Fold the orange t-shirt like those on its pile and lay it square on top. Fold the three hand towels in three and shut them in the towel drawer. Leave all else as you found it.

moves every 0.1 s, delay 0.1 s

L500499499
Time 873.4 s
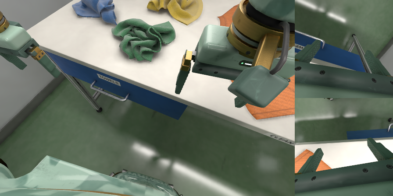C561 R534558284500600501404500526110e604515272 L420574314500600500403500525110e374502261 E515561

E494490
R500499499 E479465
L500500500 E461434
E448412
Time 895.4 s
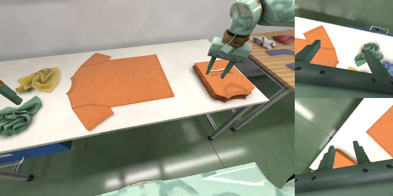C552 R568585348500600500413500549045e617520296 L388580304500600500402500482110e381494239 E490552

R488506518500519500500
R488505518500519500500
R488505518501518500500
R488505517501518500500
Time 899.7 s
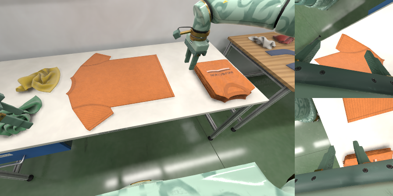C552 R552593372500600500482500598045e593526314 L399601305534594506426522564110e366549233 E490552

L525495519504527510500e508497538
L522493517504525511500e509492536
L518492516503523511500e509490532
R500500499500501500500 L514491514502520511500e509487528
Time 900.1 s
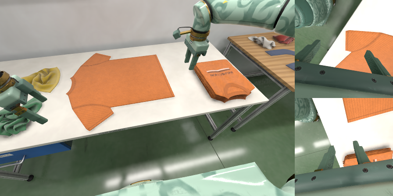C552 R552594372500600500482500598045e593526314 L409599314520598500454509588110e370547249 E490552

L510490512502517511500e509486524
L507490510502514510500e508486519
L504492507502511508500e507488515
L502493505501508506500e505491510
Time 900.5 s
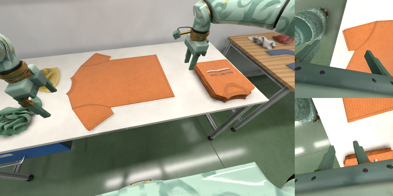C552 R551594372500600500483500599045e593526314 L413595319505600499476502597110e373541257 E490552

R500499500 L501495503501505504500e503494506
L501497502
L501499500500501501500
hold
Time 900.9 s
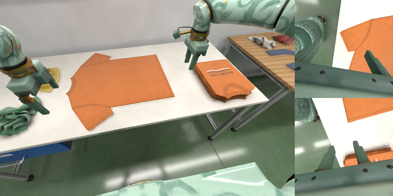C552 R551593372500600500483500599045e593526314 L413593320500600500482500598110e374539259 E490552

L500500499
hold
hold
hold
L500499499
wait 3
R500501499 L500501499
R500506500e501506501 L500506499e499508500
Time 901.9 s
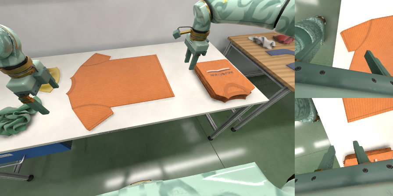C552 R551593372500600500483500599045e593526314 L413593320500600500483500599110e374539259 E490552

R500513500e502514502 L500513500e499517501
R501520500e502520503 L500520500e498522502
R500524500e503524503 L500524501e498524502
R500525499499500500500e503524504 L500525500e498524502
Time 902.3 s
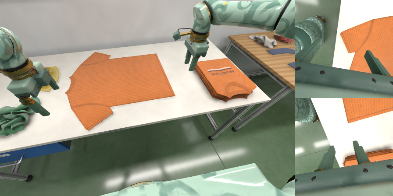C552 R552595371500600500483500599045e594529314 L413595318500600500483500599110e374542258 E490552

R500520500e503521503 L500520500e498521502
R500519500e503520503 L500519499e498521502
R500518500e504520503 L500518499e498520502
R500518500e504519503 L500518500e498520503
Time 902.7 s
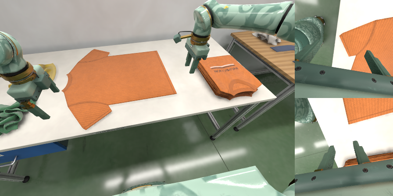C552 R552596369500600499483501599045e596530313 L414596316500600500483500599110e373543256 E490552

R500519499e504520503 L500519500e497521503
R500521499e505523504 L500522499499500500500e497524503
R500522500e505525504 L499522499e497524503
R501522500e505525504 L500522500e497524502
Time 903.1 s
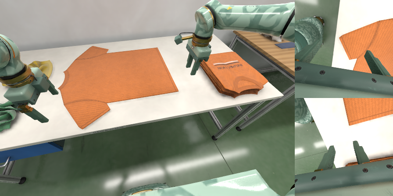C552 R553596365500600499483501599045e599530311 L414595312500600499483501599110e372544254 E490552

R500517499e504520503 L500517500e497521502
R500516499e504519503 L500517499e497519502
R500518499e505521503 L500519499e496521502
R501518499e506522503 L500517499e496522502
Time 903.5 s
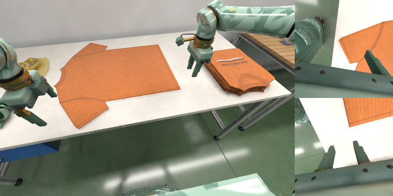C552 R553596362500600499483501599045e601530309 L415595309500600499483501599110e372544252 E490552

R500512499e506520503 L500512499501500500500e496519502
R500503499501500500500e504511501 Le498510501
hold
hold
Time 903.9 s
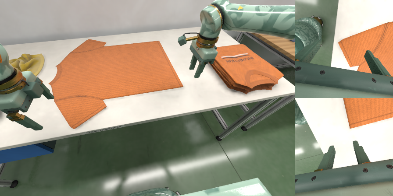C552 R554592358500600500483500599045e604528306 L416592306500600500483500599110e371542248 E490552

hold
hold
hold
E510500
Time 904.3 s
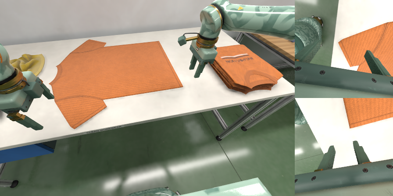C552 R554593358500600500483500599045e603529306 L416593306500600500483500599110e371542249 E490552

E527500
E542500
E540500
hold
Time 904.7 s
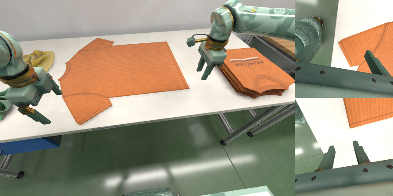C552 R568593352500600500494500600045e611529295 L424593315500600500494500600110e374543263 E496552

hold
hold
hold
hold
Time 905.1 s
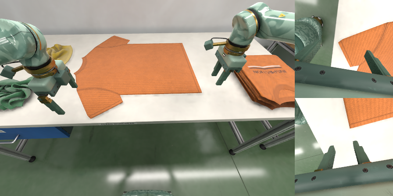C552 R575593347500600500500500600045e615529288 L430593320500600500500500600110e376543271 E500552

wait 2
R495513504 L506512500500500500460
R489526509 L512526501500500500460
R485536513 L517536502500500500460
R484539514500499500500 L518539503500499499475
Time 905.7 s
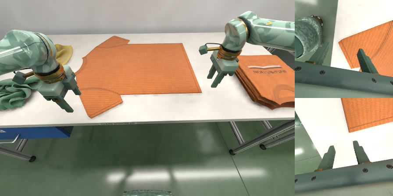C552 R571602351500600500500500600045e611534292 L434602320499600500500500600058e379547274 E500552

R485538513 L518537502
R487532511 L515532501
R492518506 L509518500
hold
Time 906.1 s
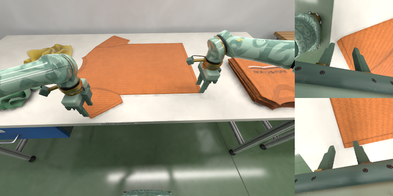C552 R566616355500600499499501600045e603541297 L440615321500600499499501600045e383554277 E500552

R500499500
hold
R501502501 L500502500
R506510505 L500510499
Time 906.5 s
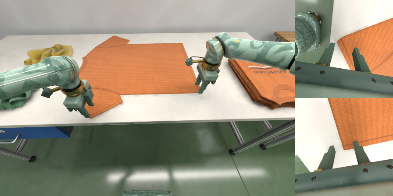C552 R566616356500600500499500600045e603541297 L440616321500600500500500600045e382554278 E500552

R510517510 L501517498
R508513508 L501513499
hold
hold
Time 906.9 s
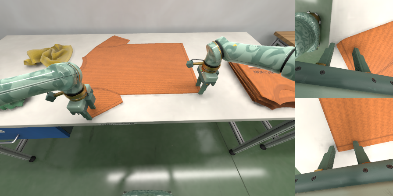C552 R569621358500600499499501600045e602544298 L440621321500600500500500600045e383557277 E500552

R500499499 L500499499
hold
hold
R500501500 L500501500
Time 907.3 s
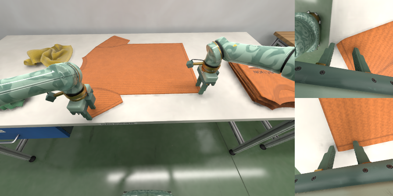C552 R569621359500600500499500600045e602544298 L440621321500600500500500600045e383557277 E500552

R500502500 L500502500
hold
R500500499 L500501499
L500500499
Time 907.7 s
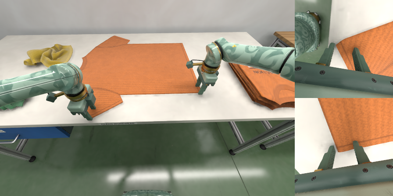C552 R569621359500600500499500600045e601545298 L440621321500600500500500600045e383557277 E500552

hold
R500500500
R500501500 L500501500
R500502499 L500502500
R500502499
hold
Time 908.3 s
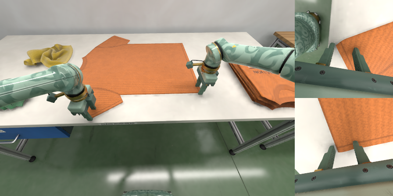C552 R569622359500600500499500600045e601545298 L440622321500600500500500600045e383558277 E500552

L500500499
hold
hold
R500503500 L500501500
R500504499 L500502500
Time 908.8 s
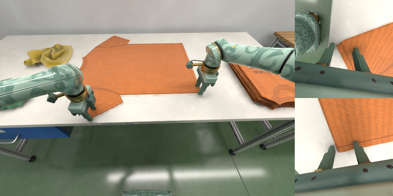C552 R569622359500600500500500600045e601545298 L440622321500600500500500600045e383558277 E500552

R500504499
hold
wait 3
L501500501
hold
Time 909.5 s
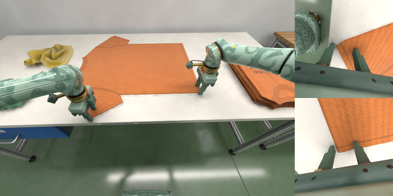C552 R569622359500600501500499600045e602545298 L440623321500600500500500600045e383558278 E500552

hold
hold
L500501500
L500503500
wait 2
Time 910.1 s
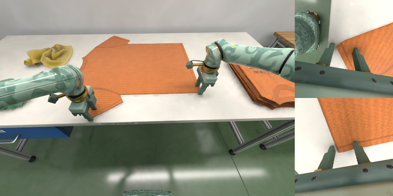C552 R569622359500600501500499600045e601545298 L440623321500600500500500600045e383558278 E500552

R500503499
R500502499
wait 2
R500502499499500500497 L500502500499500500497
R500502499499500500508
R500502499500500500497
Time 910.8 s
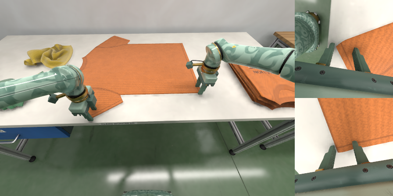C552 R569622359500600500500500600043e601545298 L440623321500600500500500600045e383558278 E500552

hold
L500502500500500500496
R501502499499500500497 L500502500500500500508
L500502499499500500497
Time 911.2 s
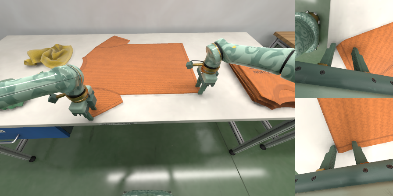C552 R569622359500600501499499600037e602545298 L440623321500600501500499600043e383558278 E500552

R500502499499500500497
L500502499499500500497
R500502499499500500497
L500502499500500500497
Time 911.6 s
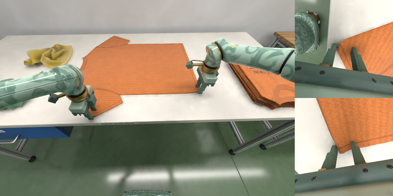C552 R569622359500600500500500600031e601545298 L440623321500600500500500600035e383558278 E500552

R500502499499500500497
L500502498499500500497
R500502499500500500497
L500502499499500500497
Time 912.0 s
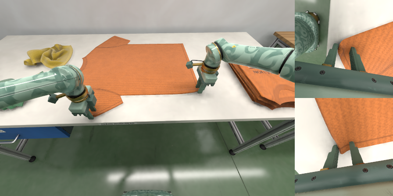C552 R569622359500600500500500600025e601545298 L440623321500600500500500600030e383558277 E500552

R500502499499500500497
L500502499499500500497
R500502498499500500497
L500502498499500500497
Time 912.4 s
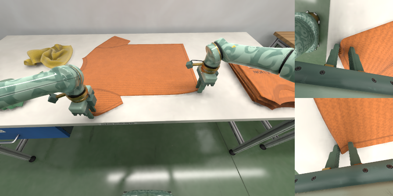C552 R569622359500600500500500600020e601545298 L440623321500600500500500600024e384558278 E500552

R501502499500500500497
L500502499500500500497
R500502499499500500497
L500502499499500500497
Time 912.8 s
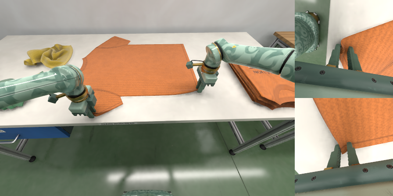C552 R569622359500600500500500600014e601545298 L440623321500600501500499600019e383558278 E500552

R500502499500500500497
L500502498499500500497
R501502499500500500497
R501502499499500500500 L500502499500500500497
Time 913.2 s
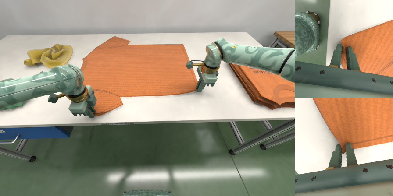C552 R569622359500600501500499600009e602545298 L440623321500600500500500600013e383558278 E500552

R500502499499500500497
L500502499499500500497
R500502499
L500502499499500500497
